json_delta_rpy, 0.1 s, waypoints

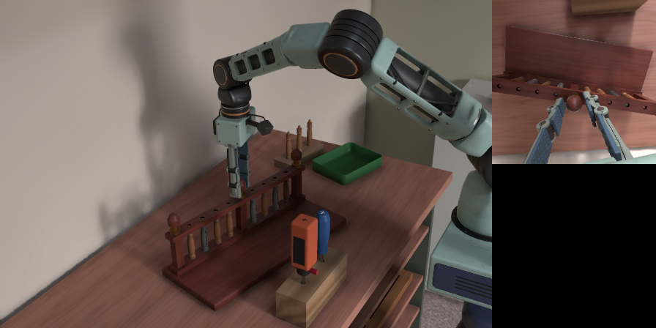R 588 39 160, -1 0 -100, -17 98 1, 40. Base. Camera -139 1143 938, 47 -74 -48, -85 -52 -4

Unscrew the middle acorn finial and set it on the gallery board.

{"arm": {"position": {"x": -0.6, "y": 0.1, "z": -0.5}, "rotation": {"roll": 0.0, "pitch": -0.2, "yaw": 0.6}, "grip": 0.12}, "base": {"forward": 0.7, "left": 0.7, "turn_left": 0.0}}
